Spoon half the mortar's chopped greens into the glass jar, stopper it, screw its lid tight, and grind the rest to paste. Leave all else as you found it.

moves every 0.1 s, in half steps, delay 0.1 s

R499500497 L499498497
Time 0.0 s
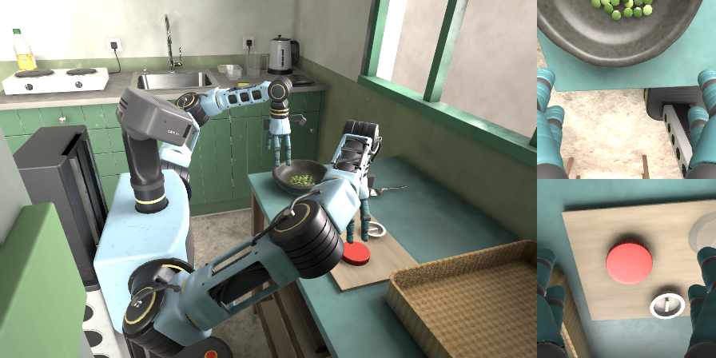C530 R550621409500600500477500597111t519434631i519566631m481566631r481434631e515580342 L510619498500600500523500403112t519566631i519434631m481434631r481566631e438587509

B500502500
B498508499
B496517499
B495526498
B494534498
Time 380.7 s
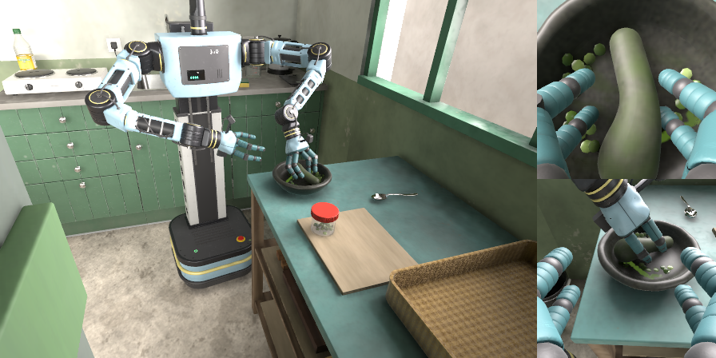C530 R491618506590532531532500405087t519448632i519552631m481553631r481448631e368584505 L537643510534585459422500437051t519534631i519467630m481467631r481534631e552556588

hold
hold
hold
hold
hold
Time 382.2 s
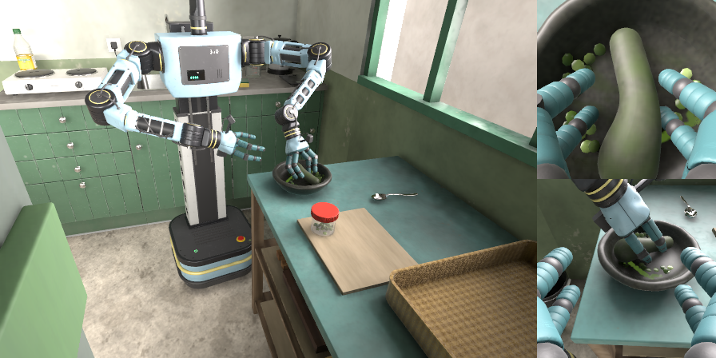C530 R491618506590532531532500405087t519448632i519552631m481553631r481448631e368584505 L537643510534585459422500437051t519534631i519467630m481467631r481534631e552556588

hold
hold
hold
hold
hold
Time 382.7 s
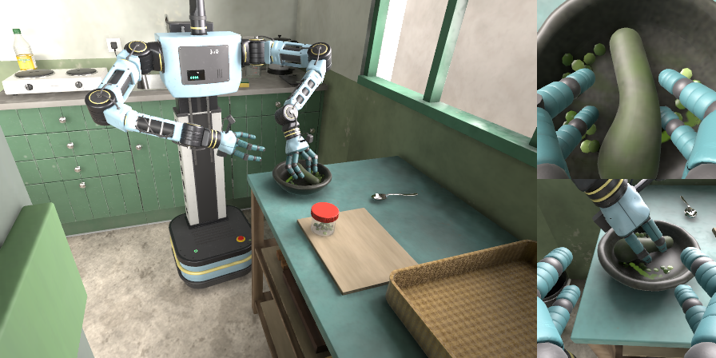C530 R491618506590532531532500405087t519448632i519552631m481553631r481448631e368584505 L537643510534585459422500437051t519534631i519467630m481467631r481534631e552556588

hold
hold
hold
hold
hold
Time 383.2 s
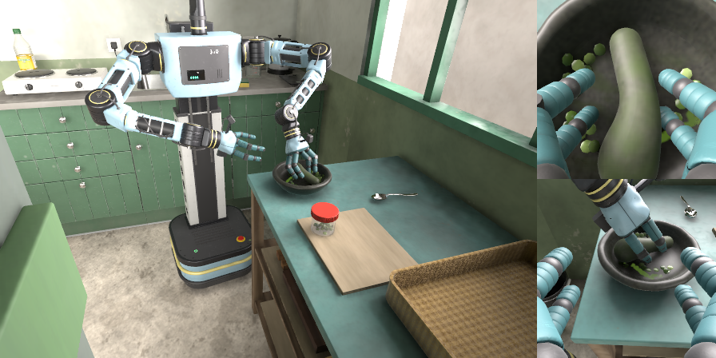C530 R491618506590532531532500405087t519448632i519552631m481553631r481448631e368584505 L537643510534585459422500437051t519534631i519467630m481467631r481534631e552556588

hold
hold
hold
hold
hold
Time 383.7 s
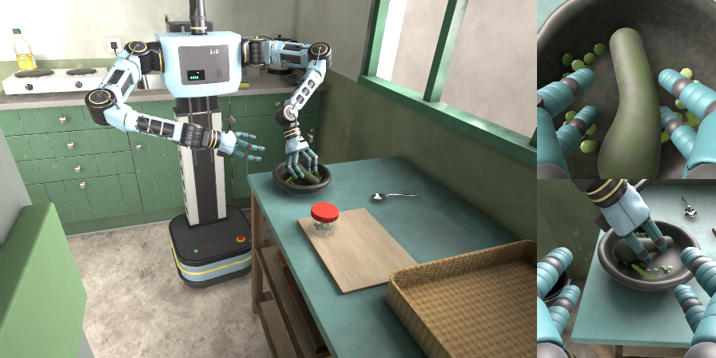C530 R491618506590532531532500405087t519448632i519552631m481553631r481448631e368584505 L537643510534585459422500437051t519534631i519467630m481467631r481534631e552556588

hold
hold
hold
hold
hold
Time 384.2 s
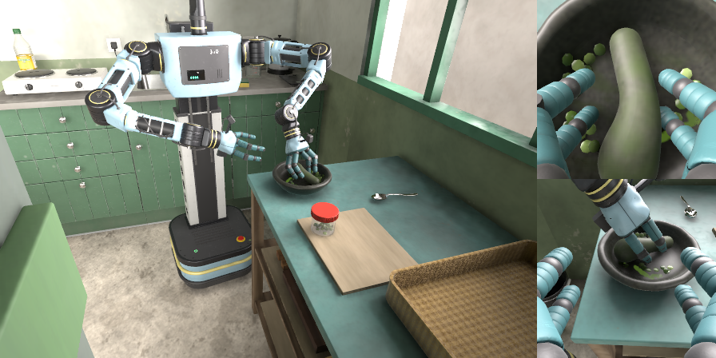C530 R491618506590532531532500405087t519448632i519552631m481553631r481448631e368584505 L537643510534585459422500437051t519534631i519467630m481467631r481534631e552556588

hold
hold
hold
Re503504499 L499470502t500503500i500496500m500496500r500503500e498474499
L499440502502496501500e497444501
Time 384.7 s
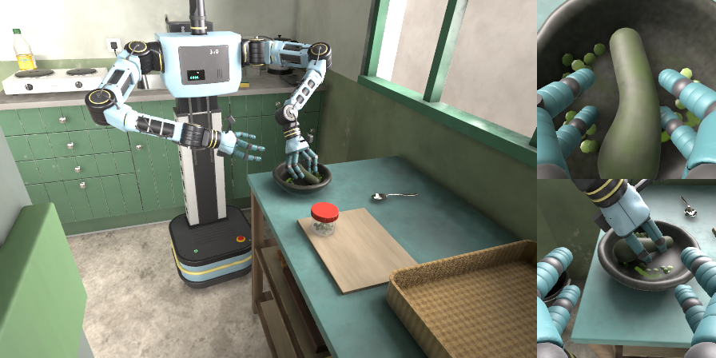C530 R491618506590532531532500405087t519448632i519552631m481553631r481448631e368584505 L537643510533585459422500437051t519534631i519467630m481466631r481534631e552555588

L499402502506476509500t500503500e492428498
L499382502514450516500e487436490
L497380501518426525500e482446480
L494390499517410534500e478462470
L492410498514396542500i500500501e480474471
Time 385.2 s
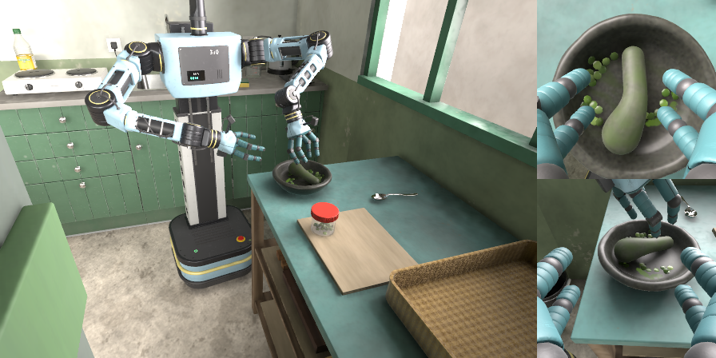C530 R491617506590532531532500405087t519448632i519552631m481553631r481448631e368584505 L537621510534592478451497413058t519537631i519463630m481463631r481537631e550543587

L492426498511386547500e481486470
L494442499507380546500e485494474
L494456501503376542500e490498482
L496472502497372531500e495500490
L499484502494370522500e499502497
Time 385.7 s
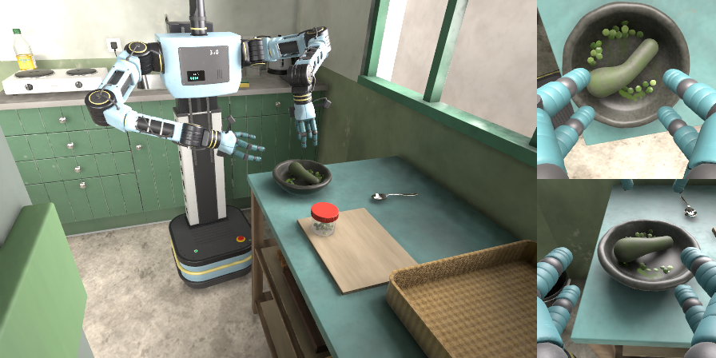C530 R491618506590532531532500405087t519448632i519552631m481553631r481448631e368584505 L536609510512599501528497404058t519537631i519463631m481463631r481537631e547541583

L499494502492370514500e502502501
L501498503491370511500
L501498503493368507500
L501498503494368506500e501496503
L499500502498368503500
